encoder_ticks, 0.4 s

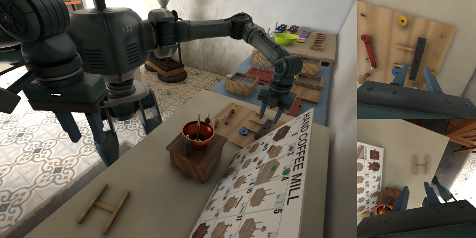R joints 108 27 -89 83 -75 102 87, 496 -118 273, 0 -1 -100, -50 -86 1, 40. L joints 104 72 -116 85 95 -79 -54, 449 481 80, -1 0 -100, 91 41 -1, 42. Torso joints 356. Base. Camera 804 -62 512, -72 32 -62, 42 91 -2
3273,2357,1039,2989,1190,3204,3042,40,3228,2871,732,3018,3131,1155,1430,42,356,0,0,2048

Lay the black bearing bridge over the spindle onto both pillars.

3273,2357,1038,2990,1189,3203,3042,40,3186,2851,680,2997,3143,1250,1423,42,357,0,0,2048
